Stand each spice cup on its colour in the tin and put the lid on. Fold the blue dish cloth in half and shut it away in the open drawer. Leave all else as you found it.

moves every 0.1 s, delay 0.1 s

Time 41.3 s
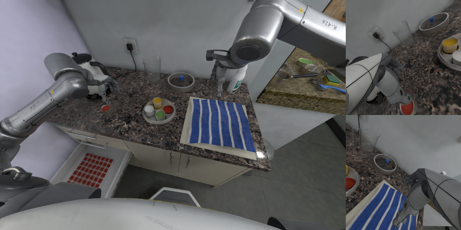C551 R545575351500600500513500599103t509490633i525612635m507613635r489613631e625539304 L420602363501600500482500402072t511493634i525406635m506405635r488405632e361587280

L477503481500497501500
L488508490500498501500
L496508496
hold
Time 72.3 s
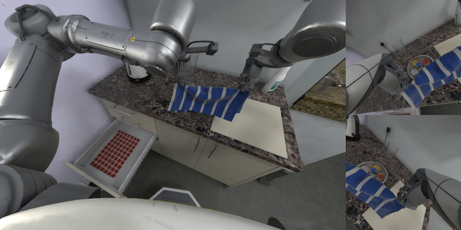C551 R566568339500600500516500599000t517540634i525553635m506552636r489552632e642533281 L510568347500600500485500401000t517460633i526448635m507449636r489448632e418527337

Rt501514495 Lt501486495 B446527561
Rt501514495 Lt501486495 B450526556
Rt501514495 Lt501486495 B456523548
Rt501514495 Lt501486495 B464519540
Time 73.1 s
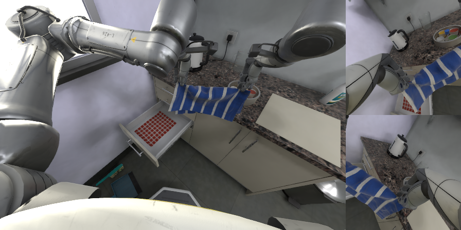C550 R566568340501600500516500599000t517540634i525553635m506552636r489552632e643533283 L510568349501600500485500401000t517460633i526448635m507449636r489448632e419528339

Rt501514495 Lt501486495i497508497
Rt501514495 Lt501486495
Rt501514495 Lt501486495
Rt501514495 Lt501486495
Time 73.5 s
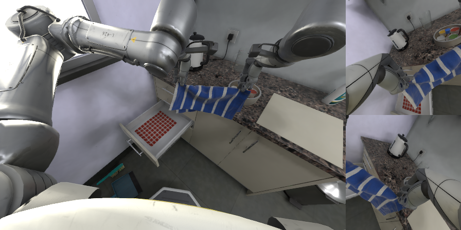C551 R566568339500600500516500599000t517540634i525553635m506552636r489552632e641533281 L510569348500600500485500401000t517459634i525447635m507448636r489448632e417527337

Rt501514495 Lt501486496
Rt501514495 Lt501486496
Rt501514495 Lt501486495
Rt501514495 Lt501486495i497509496
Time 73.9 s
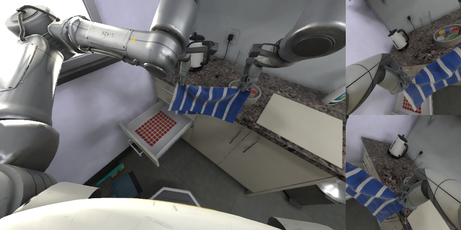C551 R566568339500600500516500599000t517540634i525553635m506552636r489552632e642533282 L510568348500600500485500401000t517459634i525447635m507448636r489448632e418527338

Rt501514495 Lt501486495
R499500498t501514495 L499500498t501486495
R499504499t501514495e499507501 L499504499t501486495e500507500
R499510499t501514495e499512502 L499510499t501486495e500513500
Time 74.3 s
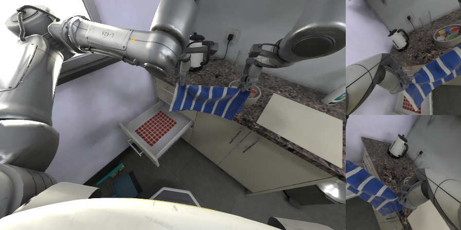C551 R566568339500600500516500599000t517540634i525553635m506552636r489552632e642533282 L510569348500600500485500401000t517459634i525447635m507448636r489448632e418527338

R499515499t501514495e499517502 L499515500t501486495e500517500
R499519499t501514495e500520501 L499519499t501486495e500521500
R499523499t501514495e500524501 L499523499t501486495e500525501
R499523499t501514495e500524501 L499524499t501486495e500525501
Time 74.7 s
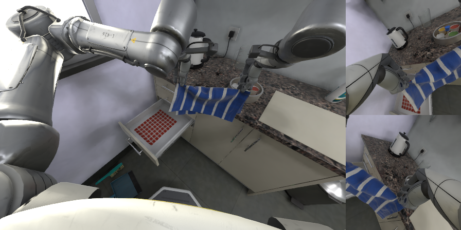C551 R566569339500600500516500599000t517540634i525553635m506552636r489552632e642533282 L510569348500600500485500401000t517459634i525447635m507448636r489448632e418528338

R499522499t501514495e500523501 L499523499t501486495e500523501
R499519499t501514495e500521501 L499520498t501486495e500521500
R499518499t501514495e499521501 L499518499t501486495e500521500
R499521499t501514495e500523501 L499521499t501486495e500523500
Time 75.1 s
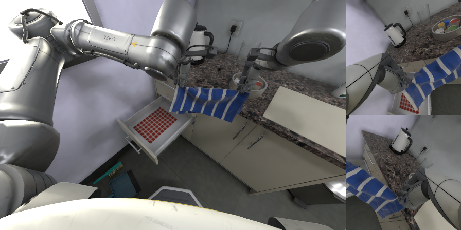C551 R566570339500600500516500599000t517540634i525553635m506552636r489552632e642534282 L510570348500600500485500401000t517459634i525447635m507448636r489448632e418529338

R499520499t501514495e500522501 L499520499t501486495e500522500
R499519499t501514495e500522501 L499519499t501486495e500522500
R499520499t501514495e500523501 L499520499t501486495e500523500
R499520499t501514495e499523501 L499521499t501486495e500523500
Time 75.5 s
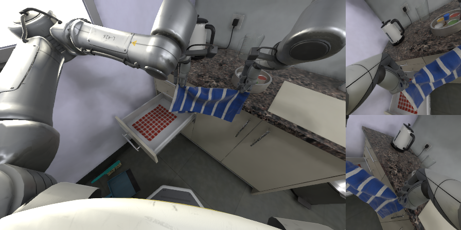C551 R566570339500600500516500599000t517540634i525553635m506552636r489552632e642534282 L510570348500600500485500401000t517459634i525447635m507448636r489448632e418528338

R499522499t501514495e500523501 L499522499t501486495e500524500
R499521499t501514495e500523501 L499521499t501486495e500524500
R499521499t501514495e500524501 L499521499t501486495e500524500
R499521499t501514495e500524501 L499521499t501486495e500523500
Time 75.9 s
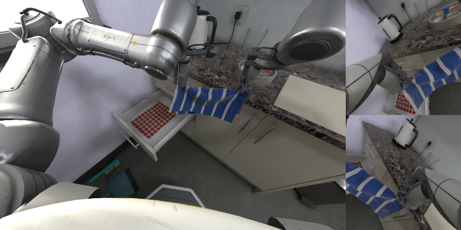C551 R566570339500600500516500599000t517540634i525553635m506552636r489552632e642533282 L510570348500600500485500401000t517459634i525447635m507448636r489448632e418528338

R499522499t501514495e500524501 L499522499t501486495e500524500
R499521499t501514495e500524501 L499522499t501486495e500524500
R499521499t501514495e500524501 L499522499t501486495e500524500
R499519499t501514495e499522501 L499519499t501486495e500522500
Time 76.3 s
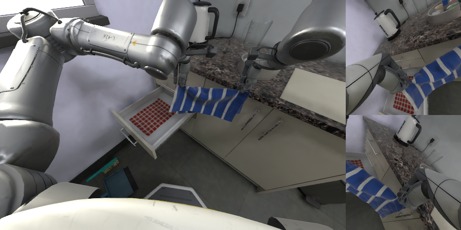C551 R566569339500600500516500599000t517540634i525553635m506552636r489552632e642534282 L510570348500600500485500401000t517459634i525447635m507448636r489448632e418528338

R499515499t501514495e499520501 L499514499t501486495e500519499
R499509499t501514495e499514501 L499509499t501486495e500513500
R499503499t501514495e500507501 Lt501486495
Rt501514495 L499500499t501486495
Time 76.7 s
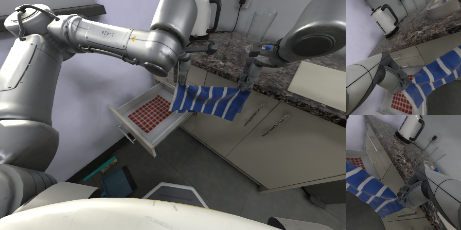C551 R566568339500600500516500599000t517540634i525553635m506552636r489552632e641533282 L510568348500600500485500401000t517459634i525447635m507448636r489448632e418527338

Rt501514495 Lt501486495
Rt501514495 Lt501486495
Rt501514495 Lt501486495
Rt501514495 Lt501486495
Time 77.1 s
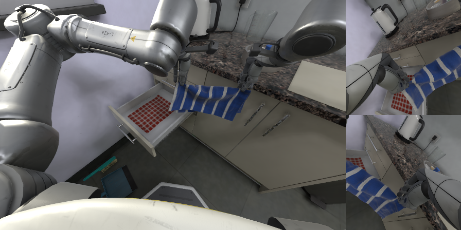C551 R566568339500600500516500599000t517540634i525553635m506552636r489552632e641533282 L510568348500600500485500401000t517459634i525447635m507448636r489448632e418527338

Rt501514495 Lt501486495
Rt501514495 Lt501486495
Rt501514495 Lt501486495
Rt501514495 Lt501486495
Rt501514495 Lt501486495
R496502502500501500500t501514495 L496502503500501500500t501486495
R491505507t501514495 L492505509t501486495
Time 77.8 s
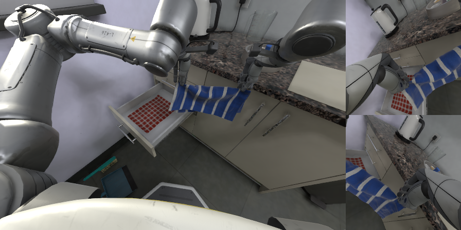C551 R566568339500600500516500599000t517540634i525553635m506552636r489552632e641533282 L510568348500600500484500401000t517459634i525447635m507448636r489448632e418527338

R482510514500503500500t501514495 L484510520500503500500t501486495
R474515521500505500500t501514495 L476516531500505500500t501486495
R469519526500506499500t501514495 L470520538500506499500t501486495
R467520528501506499500t501514495 L469521540501506499500t501486495
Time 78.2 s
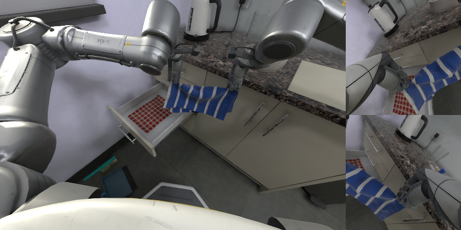C551 R557573347500600499522501598000t517540634i525553635m506552636r489552632e635535292 L502574359500600500479500402000t517459634i525447635m507448636r489448632e409532336

R466520528501506500500t501514495 L469521540501506500500t501486495
R466521527501507500500t501514495 L469521540501507500500t501486495
R466521528501507500500t501514495 L469521541501507499500t501486495e477512487
R465521529501506500500t501514495 L469521541501506499500t501486495e482510489
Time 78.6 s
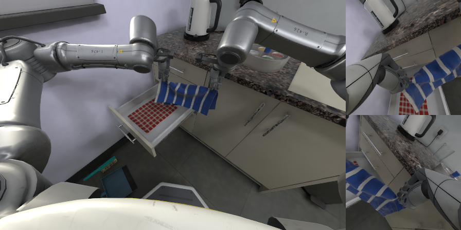C551 R543583359500600499531500595000t517540634i525553635m506552636r489552632e620540308 L489583377500600500469500405000t517459634i525447635m507448636r489448632e396541330

R466521528501506500500t501514495 L470520540500506500500t501486495e486514492
R467521528501507500500t501514495 L471521540500506500500t501486495e492514495
R467521529501507501500t501514495 L471521540501506499500t501486495e494512496
R466521529501506501500t501514495 L471520540501506499500t501486495
